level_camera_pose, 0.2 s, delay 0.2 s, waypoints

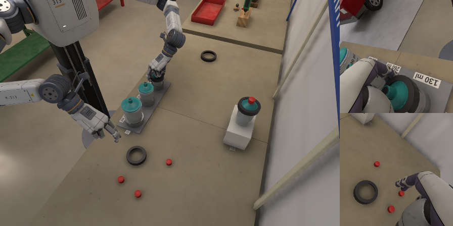R -244 637 422, 0 100 0, 92 0 -40, 96, tips 15 -10 124, 24 104 125, 6 105 126, -9 40 66, -21 39 59. L -71 747 849, 0 100 -2, 86 0 50, 65, tips 22 -7 124, 23 -88 128, 5 -86 123, -10 -42 56, -22 -42 51. Base. Camera 1731, 0 78 63, 100 1 0
R439659356500600500592500460096t500500500i500500500m500500500r500500500l500500500 L482687462500600498586500550065t500500500i500500500m500500500r500500500l500500500 B500500500

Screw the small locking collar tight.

R439660355500600500592500460096i500501500r500500499 L482691463500600500594500534050t498444481i499518500m501528494r500499500l501501500
